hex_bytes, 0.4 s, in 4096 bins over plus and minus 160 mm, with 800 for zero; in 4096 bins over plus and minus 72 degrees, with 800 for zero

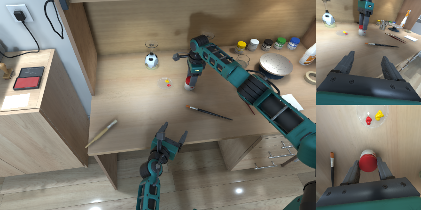R 180 712 671, 0 100 -1, -9 1 100, 48. L 87 712 390, 45 26 85, 88 0 -47, 76. Camera 771, 2 81 59, 100 -2 0

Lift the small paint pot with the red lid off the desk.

8E86E16858007FA80B993800800800800800800310
